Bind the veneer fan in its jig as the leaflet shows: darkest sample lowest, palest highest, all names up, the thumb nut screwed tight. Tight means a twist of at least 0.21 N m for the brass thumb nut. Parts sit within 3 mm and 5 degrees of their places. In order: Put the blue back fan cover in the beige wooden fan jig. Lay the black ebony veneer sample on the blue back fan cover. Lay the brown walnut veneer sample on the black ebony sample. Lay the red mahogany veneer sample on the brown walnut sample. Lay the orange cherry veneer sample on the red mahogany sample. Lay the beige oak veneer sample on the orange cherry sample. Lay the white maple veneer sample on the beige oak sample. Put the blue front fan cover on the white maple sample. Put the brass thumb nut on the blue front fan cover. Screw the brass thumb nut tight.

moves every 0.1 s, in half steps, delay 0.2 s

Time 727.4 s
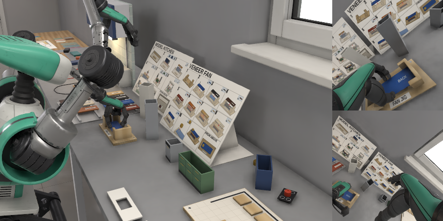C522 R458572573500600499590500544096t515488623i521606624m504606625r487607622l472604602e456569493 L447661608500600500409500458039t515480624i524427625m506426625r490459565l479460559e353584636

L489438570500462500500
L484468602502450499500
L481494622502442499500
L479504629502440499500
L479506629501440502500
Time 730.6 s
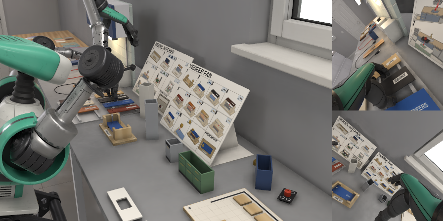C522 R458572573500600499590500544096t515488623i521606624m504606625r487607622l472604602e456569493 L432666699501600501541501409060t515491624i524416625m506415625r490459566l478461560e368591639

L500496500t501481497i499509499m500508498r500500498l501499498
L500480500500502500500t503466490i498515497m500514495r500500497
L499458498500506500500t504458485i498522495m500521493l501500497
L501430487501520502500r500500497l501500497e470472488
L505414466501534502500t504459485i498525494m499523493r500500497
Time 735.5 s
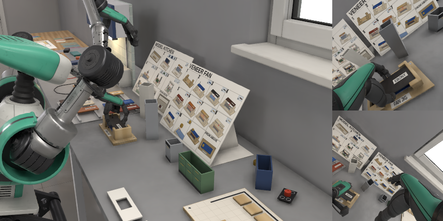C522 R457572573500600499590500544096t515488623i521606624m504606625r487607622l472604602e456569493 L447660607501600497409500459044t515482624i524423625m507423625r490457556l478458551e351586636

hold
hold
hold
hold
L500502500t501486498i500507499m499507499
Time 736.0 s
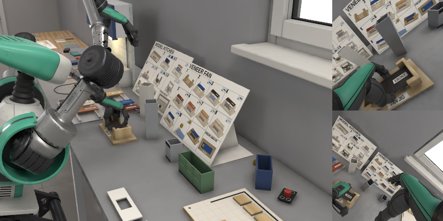C522 R458572573500600499590500544096t515488623i521606624m504606625r487607622l472604602e456569493 L447664607501600497409500459044t515482624i524423625m507423625r490457556l478458551e353586637

Lt501500500i500500501m500501500
Lt500501500i500499500m500499500
L500494500t500501500i500498500m500498500
L500478500t500501500i500498500m500498500
L499454503500498500500t500502500i500497500m500497500
L487430517500488500500t500508500i500493500m500493500r500502503l500501503
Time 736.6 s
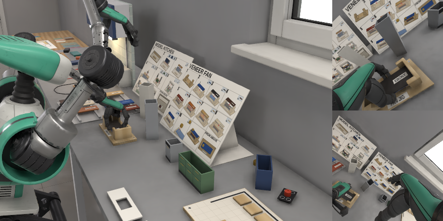C522 R458572573500600499590500544096t515488623i521606624m504606625r487607622l472604602e456569493 L447664607501600497409499459048t515485625i524421626m506421625r490457556l478458551e353586637

L474418539500476500500t500507500i500495500m500494500r500503504
L452438571500462500500t500505500m500497500r500502507l501502506
L434472593501454502500t500501500
L431496591501454502500r500501503l500500503
L442504579503462501500r500500502l500500502e446558498
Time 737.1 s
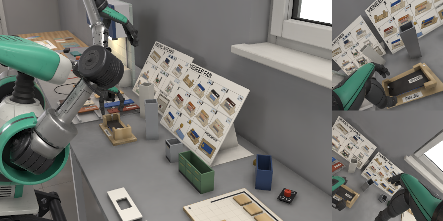C522 R458572573500600499590500544096t515488623i521606624m504606625r487607622l472604602e456569493 L442649615502600497416500446062t515492625i524415626m506415625r490460560l478460554e341589636

L448504572503464503500r500500502l500500502e452504479
L438502587503458503500r500500502
L425504602503450503500r500500502
L417504611503446501500
L418506613501446502500
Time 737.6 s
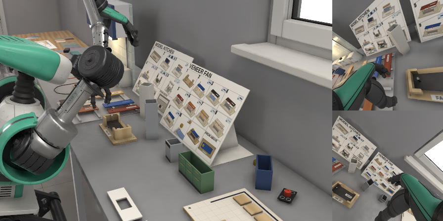C522 R458572573500600499590501544096t515488623i521606624m504606625r487607622l472604602e456569493 L425649638502600498444500417062t515492625i524415626m506415625r490460565l478460559e326599634

L420506613501446502500
L420506613503446501500
L419504611503446503500
L419504611503446503500
L420504613503446503500
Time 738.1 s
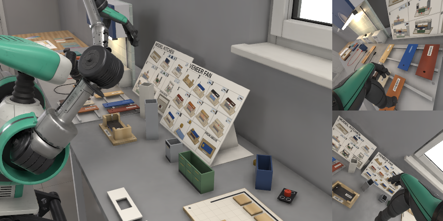C522 R458572573500600499590500544096t515488623i521606624m504606625r487607622l472604602e456569493 L405650666503600499486499401062t515492625i524415626m506415625r490460566l478460559e317590623

L422508612503448501500
L428522601503450501500
L437540585503454503500
L461550555503468503500
L481550524501482502500
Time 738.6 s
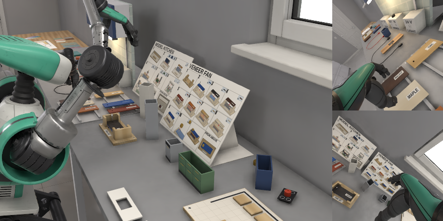C522 R458572573500600499590500544096t515488623i521606624m504606625r487607622l472604602e456569493 L386653692502600500530500405062t515491625i524415626m506415625r490460566l478460559e319590624

L496534506
hold
L500502500502498499500
hold
hold
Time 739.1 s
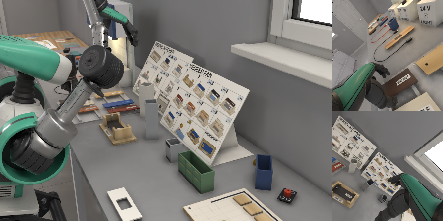C522 R458572573500600499590500544096t515488623i521606624m504606625r487607622l472604602e456569493 L382662698501600501541500409062t515491625i524415626m506415625r490460566l478460559e322593628

L504516499501500502500
L506528498503500501500
L504526499
hold
hold
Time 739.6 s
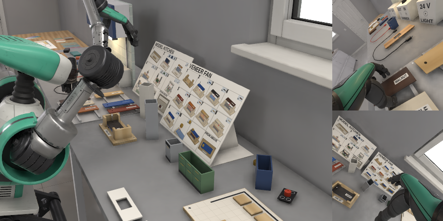C522 R458572573500600499590500544096t515488623i521606624m504606625r487607622l472604602e456569493 L383665698501600502542502409062t515491625i524415626m506415625r490460566l478460559e323594629

L499498498
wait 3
L500500500t500495500i500504500m500506500
Lt500489500i500510500m500511500
L500502500t500489500i500511500m500511500
L500498500501502502500t500497500i500505500m500505500
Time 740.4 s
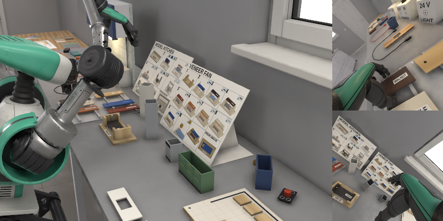C522 R458572573500600499590500544096t515488623i521606624m504606625r487607622l472604602e456569493 L383666698501600502542502409060t515491625i524415626m506416625r490460566l478460559e323594630

L500480500m500501500
L503456497500506500500t501483497i499508498m500508498r500500498l501500499
L510426488500518500500t503466491i498516496m499515495r500500497l500500498
L521410469501532502500t504456484i498522494m499521492l501500497
L544428439501542502500t504458486i498521495m499520493r500500497
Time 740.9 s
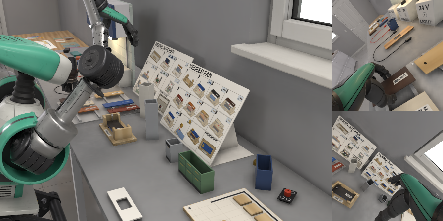C522 R458572573500600499590500544096t515488623i521606624m504606625r487607622l472604602e456569493 L383664698500600503541502409048t515486625i524423626m506423626r490460566l478460559e322593629

L563460411499548503500t503459486i498522495m499521493r500500497l501499498
L577486395499552503500t503463488i498520495m500520494l500500498
L577494391499552503500t502468491i498517496m500516495r500500497l500500498
L576498389499552503500t502474494i498514498m500514497l500500498
L578498388499552503500t501479495i499512498m499511497r500499497l500499498
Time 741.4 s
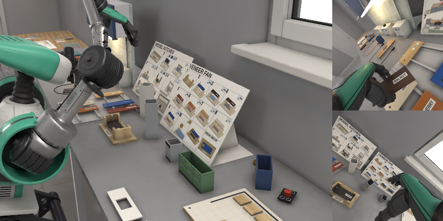C522 R458572573500600499590500544096t515488623i521606624m504606625r487607622l472604602e456569493 L395648681499600503506503400044t515483625i524424625m506424625r490460561l479460555e318588622

L579498390499552503500t501482497i499510499m499510498l500499498
L579500390499552503500t501484498i499509499m500509498r500499498l500499498e524520532
L579500390499552503500t501483497e533526539
L577500391498552501500t502479496i499510498m500510497r499499499l500499499
L573498397498548501500t502477495i499511498m499511497
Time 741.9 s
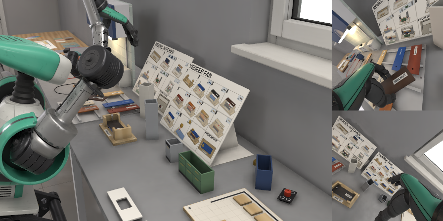C522 R457572573500600499590500544096t515488623i521606624m504606625r487607622l472604602e456569493 L414648654497600505462504408045t515484625i524424626m506424625r490459558l478459552e320592626

L566498407498544501500t502474494i499513497m499512496e558520541
L564498408499542503500t502472493m499513496r500499499e563462515
L572498399499546503500i499514497m500514496e574426498
L574502394498548501500t502471493r500499499
L572506399498546501500
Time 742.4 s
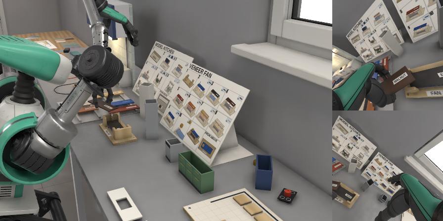C522 R457572573500600499590500544096t515488623i521606624m504606625r487607622l472604602e456569493 L431647630497600506429502430044t515484624i524425625m506425625r490458557l478458551e333595636

L556518422497536499500t502472493
L535530451496522500500t502473493m499513496
L515530477t502474494i498513497
L504518494497502499500
Lt502475495i498512498m500512497
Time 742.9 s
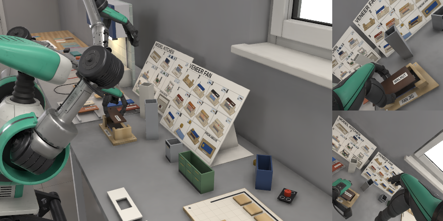C522 R458572573500600499590500544096t515488623i521606624m504606625r487607622l472604602e456569493 L446650608497600508409500458044t515484624i524425625m507425625r490457556l478458551e352579632

Li499512498
L498498501499500498500
hold
hold
hold
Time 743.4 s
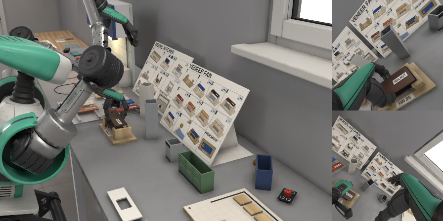C522 R458572573500600499590500544096t515488623i521606624m504606625r487607622l472604602e456569493 L447653607498600507409501459044t515484624i524425625m507424625r490457556l478458551e353580633

L502502499503500501500
L504504499505500502500
L504506499508500504500
L502506499
L499508498503500501500
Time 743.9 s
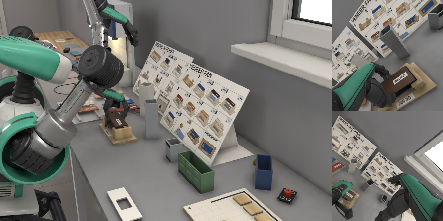C522 R458572573500600499590500544096t515488623i521606624m504606625r487607622l472604602e456569493 L447653607497600508409501459044t515484624i524425625m507424625r490457556l478458551e354579632

L497510499
L498508501
hold
hold
hold
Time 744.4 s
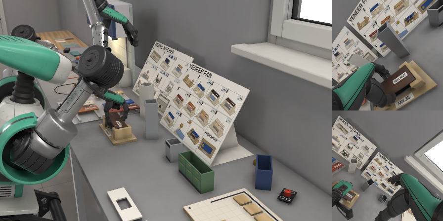C522 R458572573500600499590500544096t515488623i521606624m504606625r487607622l472604602e456569493 L447655607496599511409501459044t515484624i524425625m507424625r490457556l478458551e356578632

hold
L500506500493500498500
L500512500488500496500
L499522503487500494500
L498528501
L500530500
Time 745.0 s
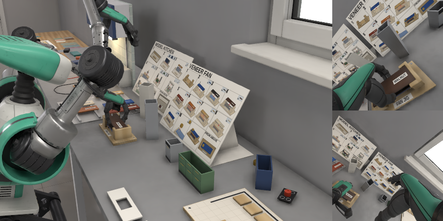C522 R458572573500600499590500544096t515488623i521606624m504606625r487607622l472604602e456569493 L447657607498600505409500459044t515484624i524425625m507424625r490457556l478458551e355580633

L501524497
L500512500
L498504501
L498502501498500501500
hold
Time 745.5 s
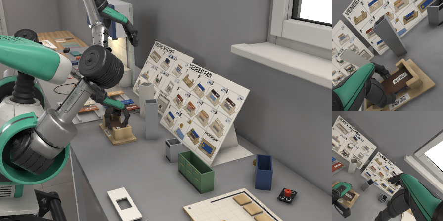C522 R458572573500600499590500544096t515488623i521606624m504606625r487607622l472604602e456569493 L447662607499600504409501459044t515484624i524425625m507425625r490457556l478458551e356582635

hold
Lt501481496i499509498m499510497
L500504500t500493499i500503499m500503499
L500502500t500501500i500499500m500499500
L500496500t500501500i500498500
L500478500t500501500i500498500m500498500
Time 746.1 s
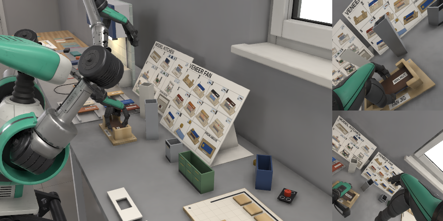C522 R458572573500600499590500544096t515488623i521606624m504606625r487607622l472604602e456569493 L447663607499600503409500459045t515485624i524424625m506424625r490457556l478458551e356583635

L499458503499496498500t500502500i500498500m500498500
L500436517500480496500t500505500i500495500m500494500r500501501l500501501
L499428537500462496500t500506500i500493500m500493500r500503503l500500503
L499446562498446494500t500504500r500502506l500501504
L499476579498438494500r500501504l501503504
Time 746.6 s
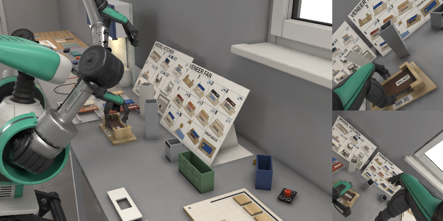C522 R458572573500600499590500544096t515488623i521606624m504606625r487607622l472604602e456569493 L447655609500600503411501454052t515488624i524421625m507421625r490458556l478458551e353582634

L498498588498436494500r500500503l501502505
L499504590500434494500t500499500r500500502l500500503
L497508591499434492500r500500502l500500503
L497508591501434491500r500500502
L497508591500434494500r500500502
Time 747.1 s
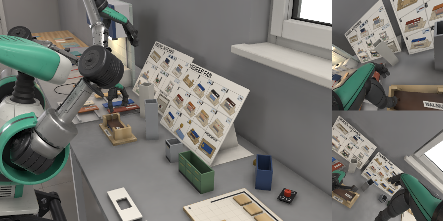C522 R458572573500600499590500544096t515488623i521606624m504606625r487607622l472604602e456569493 L447649627505600501445504416062t515492624i524415625m507415625r490460562l478461558e352579632

L497508591500434494500r500500502l501500501
L499510590500434494500r500500502
L498514588499434492500e545510507
L498526575499438492500e546524515
L497540561500444494500e548526514
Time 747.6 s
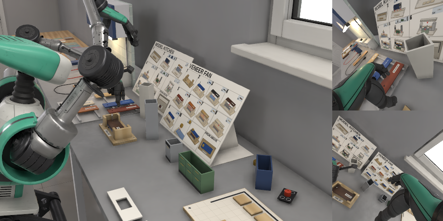C522 R458572573500600499590500544096t515488623i521606624m504606625r487607622l472604602e456569493 L447651650510599504500504400061t515491624i524415625m507415625r490460565l479461560e361578632

L499548537500460496500
L499546515501476497500
L501528502
L499510498
L499500498500500500500
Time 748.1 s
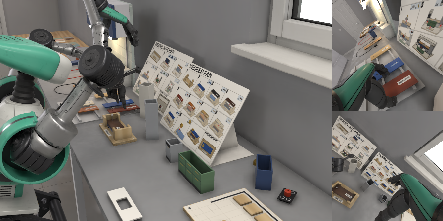C522 R458572573500600499590500544096t515488623i521606624m504606625r487607622l472604602e456569493 L447661663513599508540502408061t515491624i524415625m507415625r490460566l479461560e371583634

hold
hold
L499514498
L497526499
L497522499
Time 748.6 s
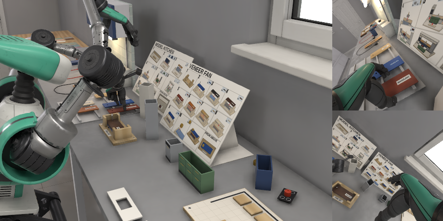C522 R458572573500600499590500544096t515488623i521606624m504606625r487607622l472604602e456569493 L447662663513599508541502409061t515491624i524415625m507415625r490460566l479461560e372583634

hold
L499500498
hold
hold
hold
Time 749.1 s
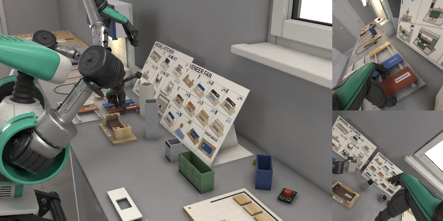C522 R458572573500600499590500544096t515488623i521606624m504606625r487607622l472604602e456569493 L446666663513599508541502409061t515491624i524415625m507415625r490460566l479461560e373584635

L500500500t500495500i500506500m500506500
L501502502t500489500i500512500m500511500
Lt500494500i499503500m500503500
L500496500t501481497i499509499m499508498r500499498l500500498
L499478498500502500500t503466490i498515497m499514495r500500497
L499458498500508500500t504458485i498523495m499521493l501500497
L497436492500524500500t503461486r500500497
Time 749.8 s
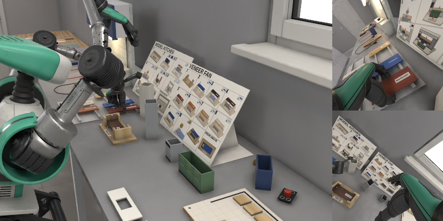C522 R458572573500600499590500544096t515488623i521606624m504606625r487607622l472604602e456569493 L446666663513599508541502409047t515484624i524422625m507421625r490460565l479461559e373584635

L492424484501542502500t503460485i498525494m499523493r500500497l501499497
L479430465499556503500t503461486
L469450443500562504500t503464488i498522495m500520494r500500497l500500498
L468472424500566504500t503468491i499517497m500516496l500500498
L473486416501566504500t502473493i499514498m500513497r500499497l500500498
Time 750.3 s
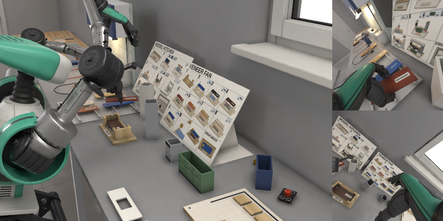C522 R458572573500600499590501544096t515488623i521606624m504606625r487607622l472604602e456569493 L445651660514599505517502401043t515482624i523423625m506423625r490460561l479460555e360582635

L485494412499564503500t501477495i499512499m500511498l500499498
L499496411499564503500t501481496i499511499m500510498r500499498l500499498
L512498410500564504500t501483496i499511498
L518498410500564504500t501483497r499499499
L523498411499564503500t501479496i499512498m500511497l500499499
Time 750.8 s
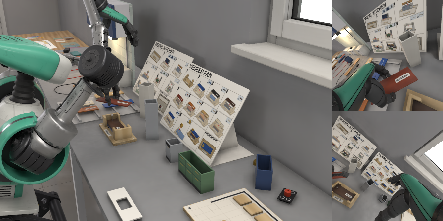C522 R457572573500600499590501544096t515488623i521606624m504606625r487607622l472604602e456569493 L439647641512599499466503406044t515482624i524423626m506423625r490459558l479459553e341591637

L523498413499564503500t502471493i499515497m499514496r499498499
L522504415499560503500t503467491i499516497m499515496
L520512422499554503500
L514524446498538501500
L508530469498522501500t503469492
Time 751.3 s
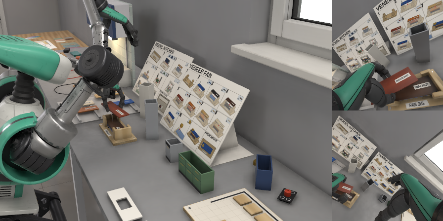C522 R458572573500600499590500544096t515488623i521606624m504606625r487607622l472604602e456569493 L444647617505600495419502442044t514483624i524424625m506424625r490457556l478458551e342591637

L502524489
Lt503472493i498514497m500513496
Lt503473494i499513498m500512497
Lt503475494i499512498m500511497
hold
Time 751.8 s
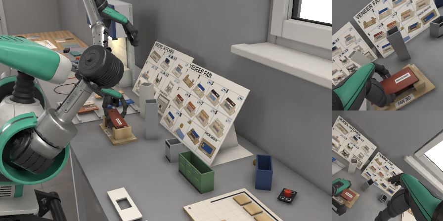C522 R458572573500600499590500544096t515488623i521606624m504606625r487607622l472604602e456569493 L446652609503600494409501459044t514483624i524424625m506424625r489457556l478458551e345590638

Lt502476495
hold
Lt502475494
hold
L500502500499500498500
L500504500t502473493i498514497m500512496
L500506500t502472493
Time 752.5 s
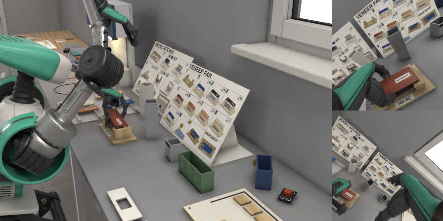C522 R458572573500600499590500544096t515488623i521606624m504606625r487607622l472604602e456569493 L446652609503600494409501458044t515483624i524424625m506424625r489457556l478458551e345590638

L500506500503498501500m499513496
L500508500
L499510498t502471493
L499508498
L500504500
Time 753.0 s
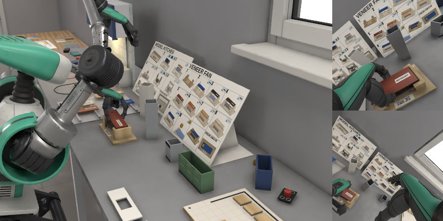C522 R458572573500600499590500544096t515488623i521606624m504606625r487607622l472604602e456569493 L446654609504600495409501458044t515483624i523424625m506424625r489457556l478458551e346590638

hold
hold
hold
hold
L499504503492500496500
L499510503485500495500
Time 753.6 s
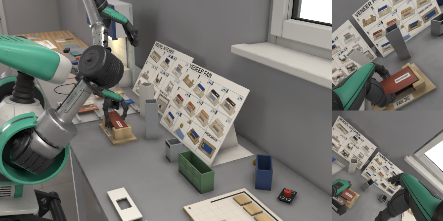C522 R458572573500600499590500544096t515488623i521606624m504606625r487607622l472604602e456569493 L446655609504600495409501458044t514483624i523424625m506424625r489457556l478458551e346590638

L499520503485500495500
L500524500490500495500
L500524500
L500518500
L500512500
